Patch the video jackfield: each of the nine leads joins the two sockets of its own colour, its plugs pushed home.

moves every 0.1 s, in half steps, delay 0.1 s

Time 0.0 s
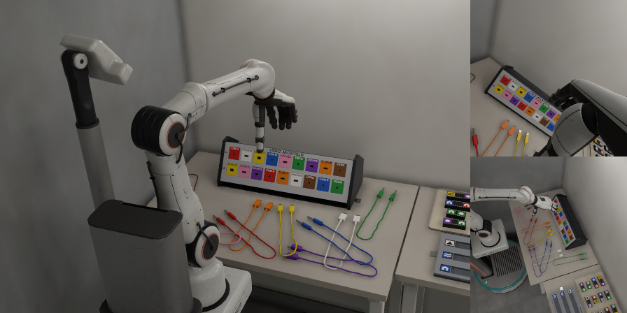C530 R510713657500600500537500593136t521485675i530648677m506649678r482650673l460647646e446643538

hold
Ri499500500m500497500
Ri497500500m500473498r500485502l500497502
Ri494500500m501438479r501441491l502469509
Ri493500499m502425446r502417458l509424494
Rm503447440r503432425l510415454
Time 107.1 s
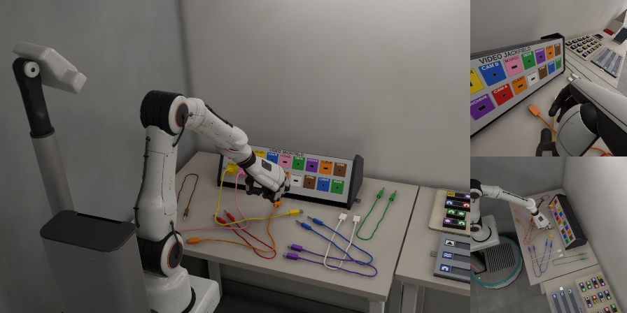C530 R506776665489596526599514492016t524540655i524593656m509562605r486557594l470555584e445648571

R519528511514540479500
R513528507513534481500
R505522504512526485500
R502514501508516488500
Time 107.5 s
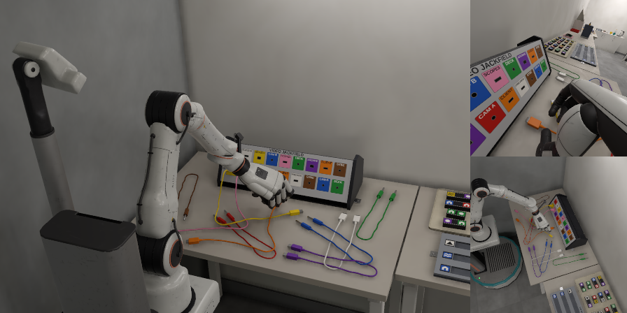C530 R511782668512592536593502464016t524540655i524593656m509562605r486557594l470555584e446653582

R501508498505508493500
hold
hold
hold
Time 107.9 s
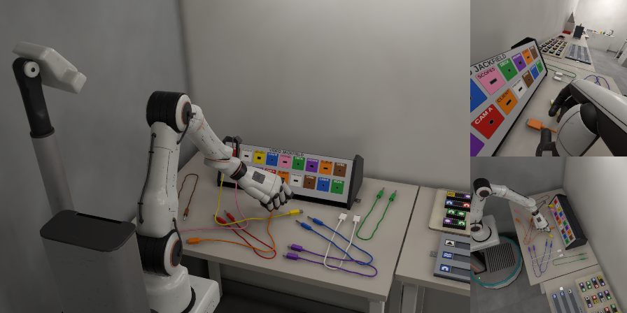C530 R512783668516591538592500461016t524540655i524593656m509562605r486557594l470555584e446654584

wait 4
R507502509
R516510521503498499500
R519522526
R517532525500496500500
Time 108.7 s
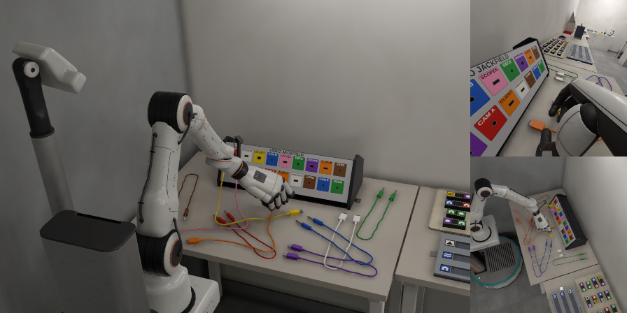C530 R514785672516591538592500462016t524540655i524593656m509562605r486557594l470555584e447656588

R512536515
R505532504
R501520498
R499512497
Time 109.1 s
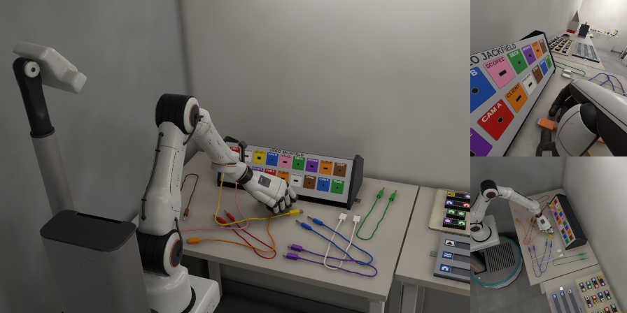C530 R516792675515591538593500463016t524540655i524593656m509562605r486557594l470555584e450660593

hold
hold
Rt500502500i500498500
Rt500504500i501496500
hold
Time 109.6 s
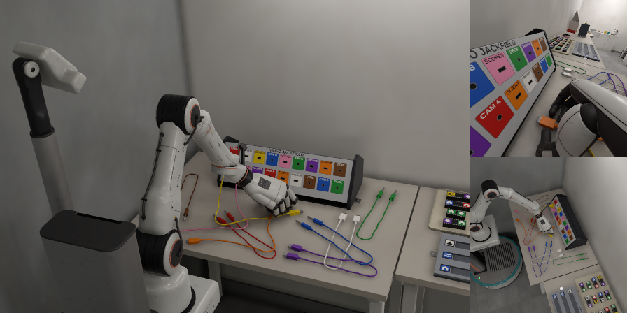C530 R516793675515591538593500463015t525541654i524592656m509562605r486557594l470555584e450660593

Ri500496501
Rt499502501i500496501
Ri500496500
Rt499503500i500495500
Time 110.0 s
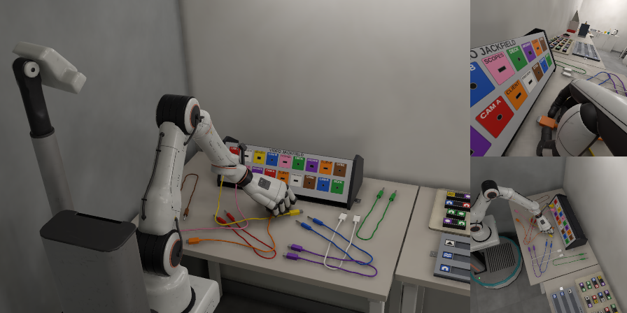C530 R516793675515591538593500463010t525544654i525588656m509562605r486557594l470555584e450660593

Rt500504500i501495500
Rt500499500i500499500
Rt500502498i500497498m500500499r500500499l500500499
Rt500506497i501494496m500500496r500500496l500500496
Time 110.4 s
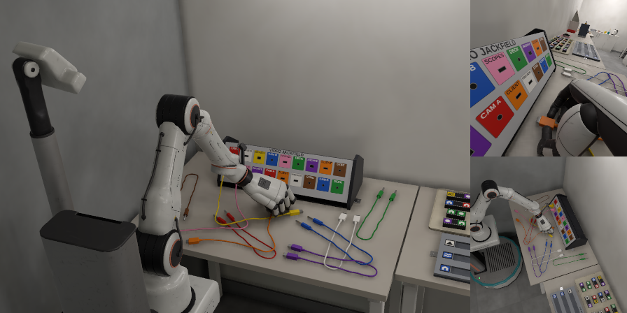C530 R516793675515591538593500463006t525545655i526585657m509562605r486557594l470555584e450660593

Rt501510496i502491495m500500495l501501496
Rt500507498i501493497m500500495r500500496l501501496
Rt500505499i500496499m500500495r500500496l501501496
Rt500503500m500500496r500501496
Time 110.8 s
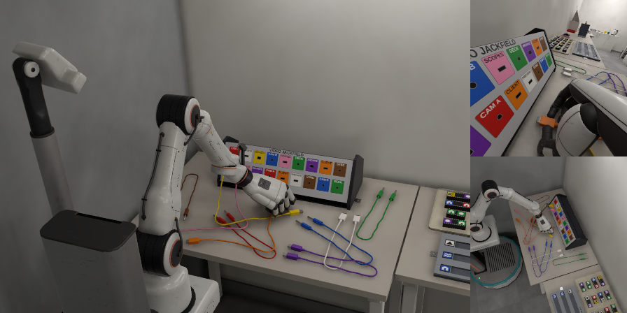C530 R516793675515591538593500463005t525546653i526584655m509562600r486557589l470556580e450660593

Rt500505499m500500496r500501496l500501497
Ri501494498m500500496r500501496l500501497
Rt500508497i501492496m500500496r500501496l500501497
R499492497t501513495i502487494m500501497l500501497
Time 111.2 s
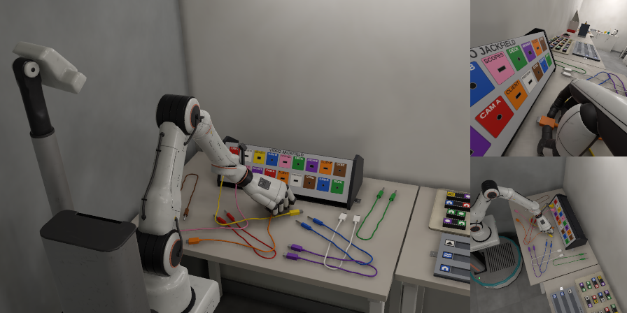C530 R516793675515591538593500463005t525546654i525584656m509562594r486557584l469558576e450660593

R499482497t502515494i503485493m500501497r500502498l500501498
R500460500t501511496i502489495m500501497r499502498
R500442500496502501500t501506498i501494497m500501497r499502498l500501499
R499434502485506501500m500501499r499502498
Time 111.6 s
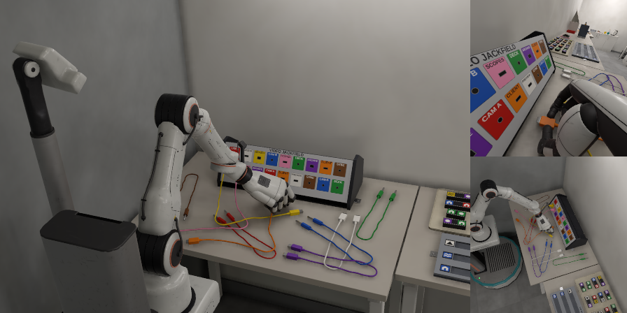C530 R516788675515591538593500463005t524547654i526583656m509563589r486560580l469559573e448657589

R499438504475508504500t501507498i501493497
R498442506470506508500t501509497i502491496
R497448503468504514500t501510496i502490495
R498454506468502518500t501512495i502488494
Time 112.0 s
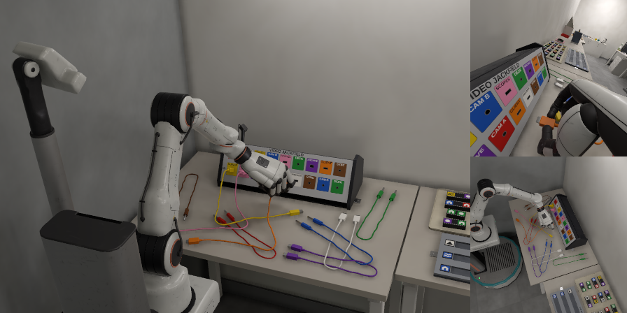C530 R515775674513597520591496459006t525547654i526584656m509564589r485561579l468560572e448657590

R499462508470498519500t501513494i502487493
R502480513480496514500t502515494i503486493
R504496514491498507500
R504502508497500503500t502513495i502487494
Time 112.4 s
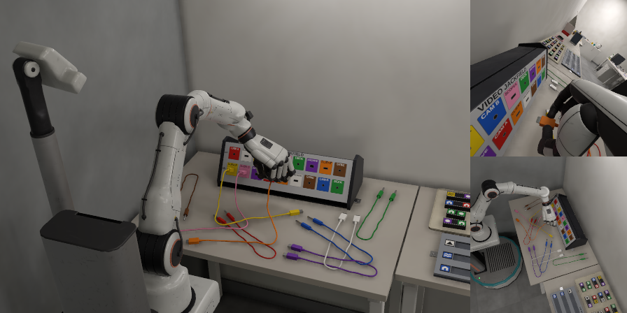C530 R515768676502600503592499460005t524547654i526583656m509564589r485561579l468560572e450661594

Rt501508497i501491496r500501499
Rt501505498i501494497
hold
R502500501
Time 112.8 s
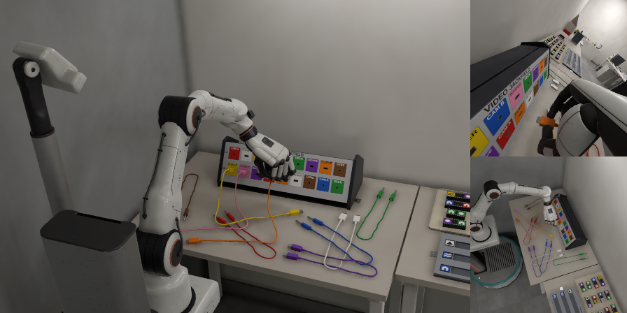C530 R515769677501600501592500460006t524547654i526584656m509564589r486562579l468560572e450662596

R507506511498502499500
R511516523497504497500
R513520530497504497500
R513518528497504497500t501508497i501492496
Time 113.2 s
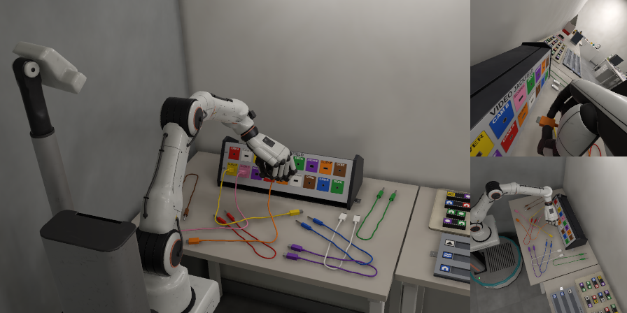C530 R517771680502600499591498458006t525546654i526584656m509564589r486562579l468560572e452668602

R508510513t502510496i502491495
Rt502511496i502489495
Rt502510496i502490495
Rt501506498i501494497
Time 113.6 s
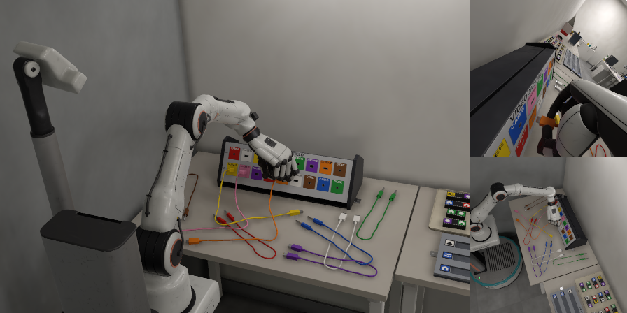C530 R518774683503600498590496457005t525547654i526583656m509564589r486562579l468560572e453670604

R500498500
R502500507
R504504512
R504506512
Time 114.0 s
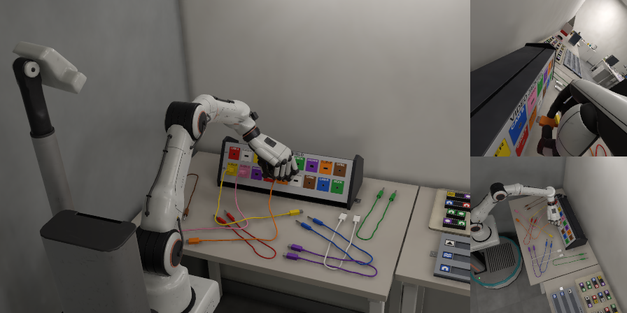C530 R518774684503600498590496457006t525547654i526584656m509564589r486562579l468560572e453671604

R506504508
hold
R501498503502498501500t501508497i501492496
Rt502509497i502490496
